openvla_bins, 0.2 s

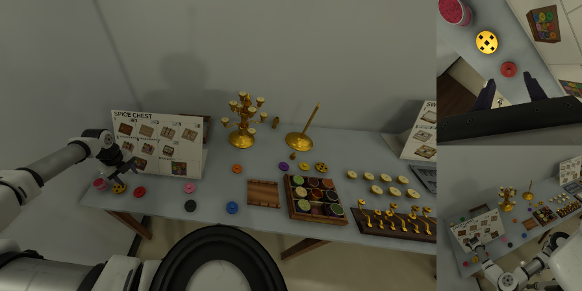R -373 131 668, 1 67 74, 54 -63 56, 56. Base. Head 0 48. Camera 696, 0 -67 -74

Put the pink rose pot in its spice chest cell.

89 126 131 128 125 124 129 128 128 128 128 128
